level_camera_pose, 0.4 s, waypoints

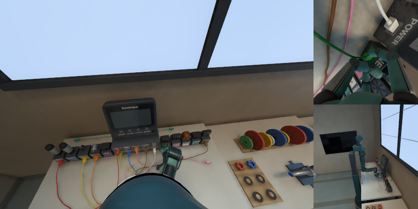R 70 771 298, -10 74 67, -8 -68 73, 25, tips 0 29 107, 14 8 149, -14 8 149. Base. Head -8 45. Camera 805, 0 71 71, 100 0 0
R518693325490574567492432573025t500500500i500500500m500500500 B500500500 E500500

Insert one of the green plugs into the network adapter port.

R518693326491573568490431572010t500500499i481488488m520488488
